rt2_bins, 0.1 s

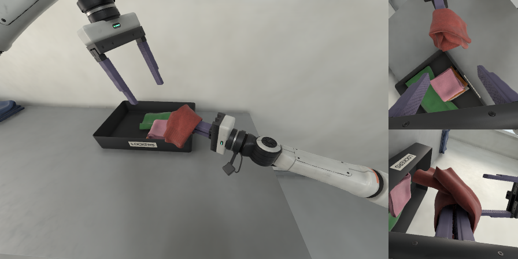R 479 85 245, 39 92 0, -13 5 99, 4. L 502 186 337, 2 -28 -96, -89 43 -14, 100. Base. Head 6 43. Camera 153 8 515, 73 7 -68, 10 -100 0

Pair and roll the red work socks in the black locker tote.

0 128 128 128 128 128 128 255 128 122 128 132 131 130 50 128 128 128 128 128
